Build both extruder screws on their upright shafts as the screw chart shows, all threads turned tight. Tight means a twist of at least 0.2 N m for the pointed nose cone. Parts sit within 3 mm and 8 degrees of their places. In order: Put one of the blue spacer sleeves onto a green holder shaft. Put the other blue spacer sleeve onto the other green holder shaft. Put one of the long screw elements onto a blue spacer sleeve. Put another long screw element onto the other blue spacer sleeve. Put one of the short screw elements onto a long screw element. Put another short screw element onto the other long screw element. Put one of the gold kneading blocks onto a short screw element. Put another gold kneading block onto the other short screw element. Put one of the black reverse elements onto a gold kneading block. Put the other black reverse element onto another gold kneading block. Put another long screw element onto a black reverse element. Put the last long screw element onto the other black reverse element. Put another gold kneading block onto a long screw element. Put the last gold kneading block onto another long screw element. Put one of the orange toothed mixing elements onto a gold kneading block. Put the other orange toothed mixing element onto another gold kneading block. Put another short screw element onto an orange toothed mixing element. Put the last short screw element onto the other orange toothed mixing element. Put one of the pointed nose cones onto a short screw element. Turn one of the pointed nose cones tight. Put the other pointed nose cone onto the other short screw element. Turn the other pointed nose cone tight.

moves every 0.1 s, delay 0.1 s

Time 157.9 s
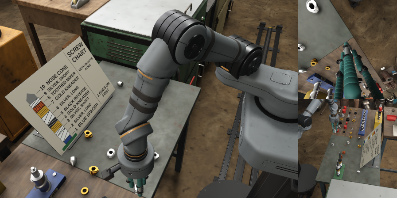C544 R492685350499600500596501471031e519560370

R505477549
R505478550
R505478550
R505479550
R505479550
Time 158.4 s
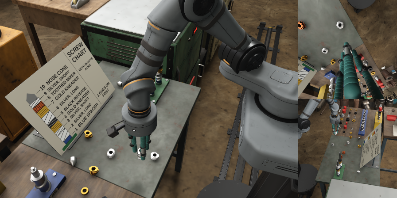C544 R494673374499600500596501471031e526551387

R505479550
R505478550
R505478549500500499500
R505479549
R504479550
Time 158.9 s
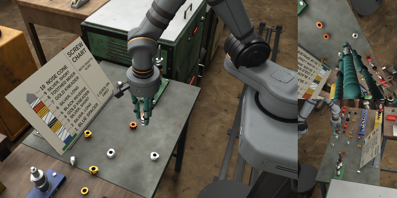C544 R497662401500600500596500471031e536544406

R504479550
R504478549
R505478549
R505479550
R504479550e514501523
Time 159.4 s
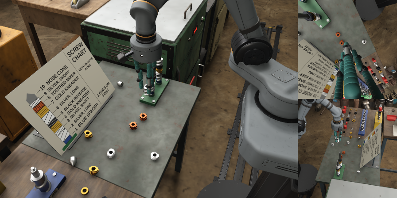C544 R500650428500600499596500471031e546540420

R504479550
R505479550
R504479549
R504481547
R504486544
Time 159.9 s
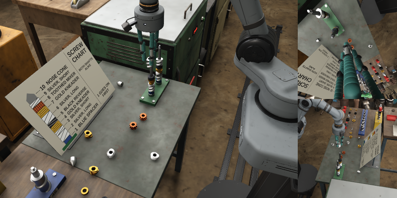C544 R503637458500600500596500471031e551542435

R503499530
R501510516
R499510505
hold
R501500499500499501500
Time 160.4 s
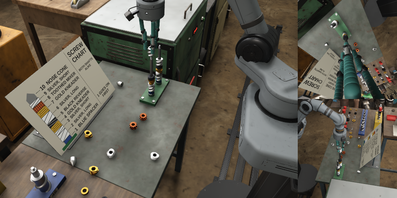C544 R504638469501600500596499471031e550544439

R501499500
hold
hold
R499502500
R500505500
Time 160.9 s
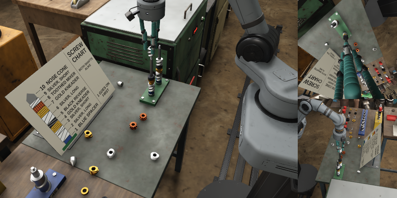C544 R504638469500600500596500471031e551544439

R500506500
R500506499
R500505500
R500505500
R500505500
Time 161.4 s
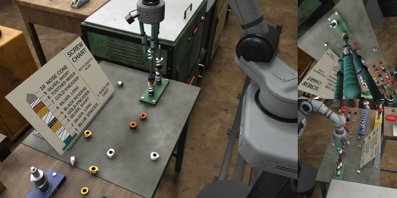C544 R504641469500600500596500471031e550545440

R500505500
R501505500
R501505500
R500505500
R499505500
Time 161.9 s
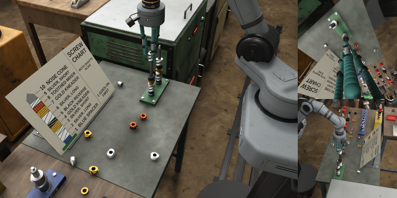C544 R504644469500600500596500471031e549545440

R500506499
R500506500
hold
hold
hold
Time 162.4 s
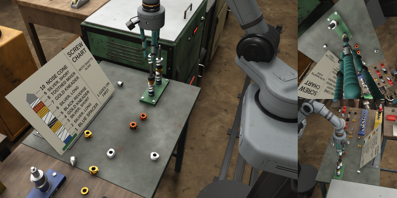C544 R504647469500600500596500471031e548546441

R500507500
R500516500
R499524500
R500529500
R500529500
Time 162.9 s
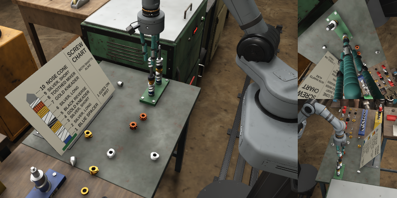C544 R504654469500600500596500471031e545550443

R500526500
R500519500500501500500
R500512500
R500505500
hold
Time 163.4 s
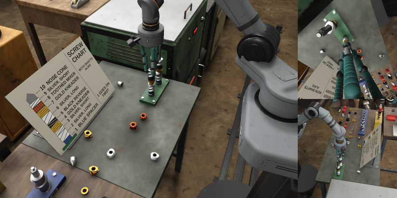C544 R504665469500600500596500471031e542554445

R500500500
hold
R500500500500500500516
hold
hold
hold
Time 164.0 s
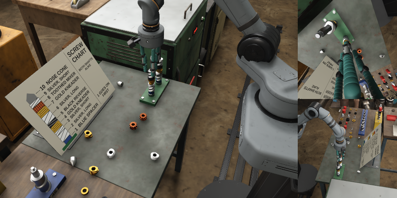C544 R504665469500600500596500471044e542554445

hold
hold
R500499500
R500490500
R500478500
R500465500
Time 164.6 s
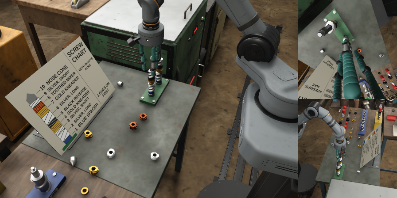C544 R504661469500600500596500471047e543551444

R499455499
R496450496500498499500e514487488
R490452492500496499500
R478468481500491499500
R465487470500487499500
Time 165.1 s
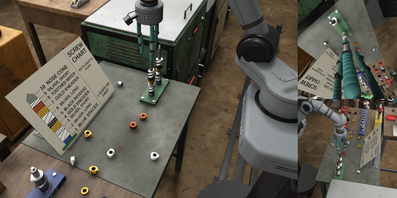C544 R500637465499600500597501477047e548545437

R458503464500485499500
R458512464500485500500
R461519467499485500500
R463524468499486500500
R464528469500487501500
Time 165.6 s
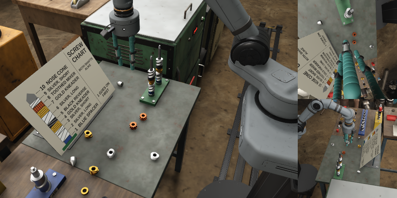C544 R480643448501600500600499502047e534550431

R465531469500487501500
R466532470500487501500
R466533472500487501500
R466534472500488501500
R467534472500488501500
